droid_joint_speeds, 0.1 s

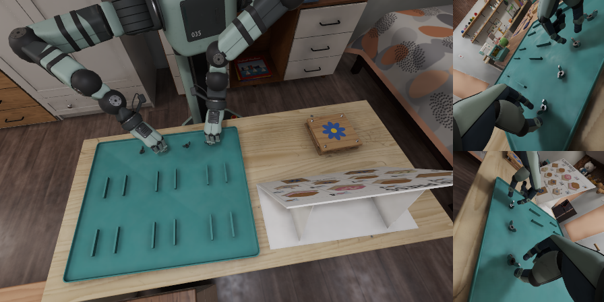R joints 114 90 56 131 45 10 -89, 387 -289 34, 0 0 -100, 83 55 0, 11, tips 13 23 105, 13 55 106, 5 37 63, -8 34 55. L joints 112 -6 60 106 46 23 -12, 425 -109 34, 0 0 -100, -85 53 0, 11, tips 13 -23 104, 13 -55 105, 5 -37 62, -8 -34 56. Torso joints 656. Base. Camera 829 -198 619, -49 17 -85, 38 92 -4

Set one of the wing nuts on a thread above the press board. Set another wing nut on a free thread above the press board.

[-0.11, -0.03, -0.12, -0.03, -0.21, 0.09, -0.10, 0.87, 0.000, 0.000, 0.000, 0.000, 0.000, 0.000, 0.000, 0.000, 0.000, 0.000, 0.000, 0.000, -0.09, -0.08, -0.06, -0.07, -0.01, 0.05, 0.03, 0.87, 0.000, 0.000, 0.000, 0.000, 0.000, 0.000, 0.000, 0.000, 0.000, 0.000, 0.000, 0.000, 0.000, 0.000, 0.000, 0.00]
